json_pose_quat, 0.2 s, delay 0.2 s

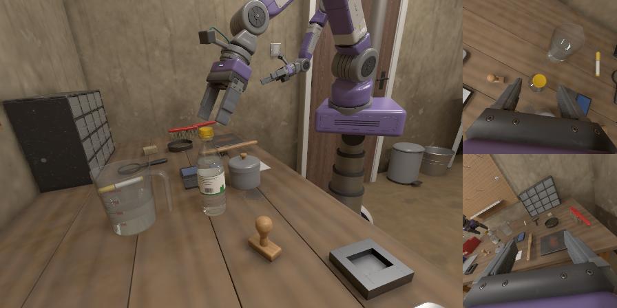R 411 -11 290, 59 77 -24, 72 -63 -28, 94. L 299 706 240, 23 46 -85, 89 -45 0, 70. Camera 30 1117 327, 45 -82 -35, -88 -46 -7
{"right": {"position": [0.411, -0.011, 0.290], "rotation": [0.350, -0.749, -0.245, -0.506], "gripper": 0.094}, "left": {"position": [0.299, 0.706, 0.240], "rotation": [0.142, -0.820, -0.504, -0.230], "gripper": 0.070}}

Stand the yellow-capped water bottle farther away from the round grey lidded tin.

{"right": {"position": [0.411, -0.010, 0.290]}, "left": {"position": [0.305, 0.723, 0.211], "rotation": [0.142, -0.820, -0.504, -0.231]}}
